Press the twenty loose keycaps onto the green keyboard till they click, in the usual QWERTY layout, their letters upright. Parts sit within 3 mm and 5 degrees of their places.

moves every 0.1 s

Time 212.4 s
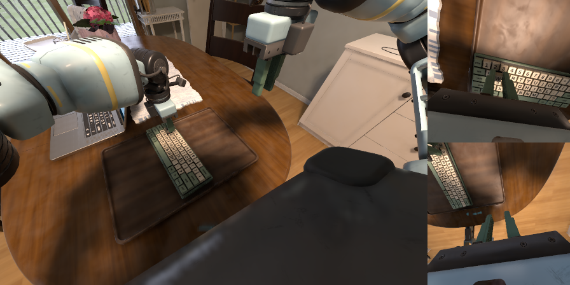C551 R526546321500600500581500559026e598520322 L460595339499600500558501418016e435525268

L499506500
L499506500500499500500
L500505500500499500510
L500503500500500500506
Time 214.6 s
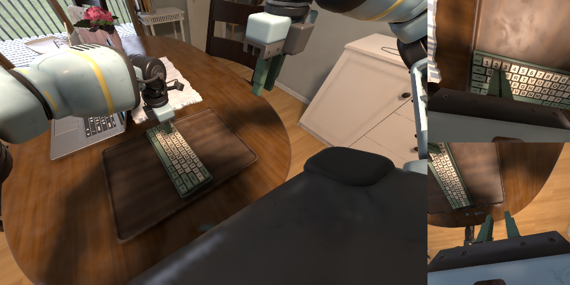C551 R526546321500600500581500559026e598520322 L458598339499600501558501419002e432526268

hold
hold
L500500500499500500540
L499488498499500500540
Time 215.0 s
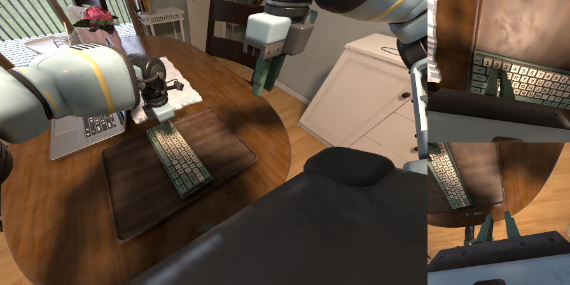C551 R526546321500600500581500559026e598520322 L458598339499600500558501419008e432526268

L495478490499500499540
L488475479500501499538
L480478467
L474479458500501500500
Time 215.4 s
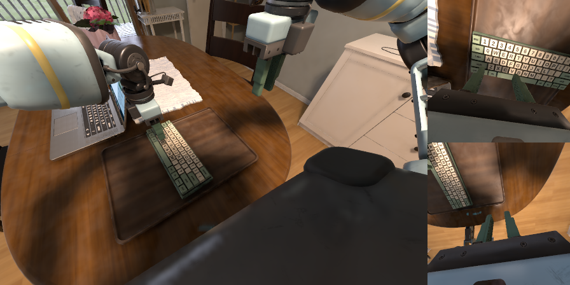C551 R527546321500600500581500559026e599520322 L452587328500600500557500418060e422516262

L472476454499501500500
L472473452499501500500
L472471452499501500500
L472471452499502500500
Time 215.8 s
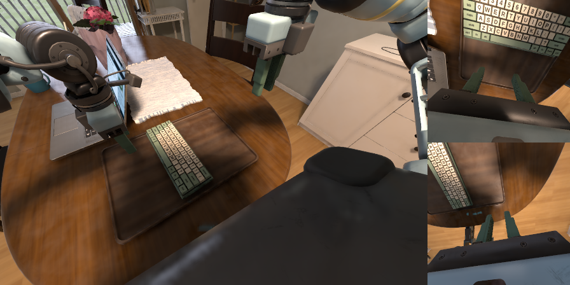C551 R527546321500600500581500559026e599520322 L441577310500600500556500417060e404504246

L472471452
L472471452499502500500
L472472453e466501452
L472472453499502500500e463516453
